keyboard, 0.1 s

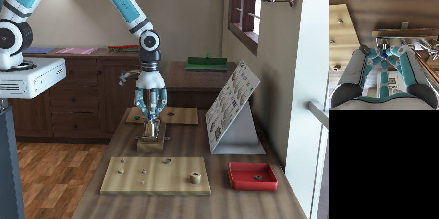R -50 415 1303, 0 100 0, 85 0 52, 20, tips 0 -20 146, 20 -6 146, 11 15 146, -10 13 145, -16 -5 146. Base. Camera 1352, 0 30 95, 100 0 0

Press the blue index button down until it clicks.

> r2 z4 ring -1 1 0 little -1 0 0
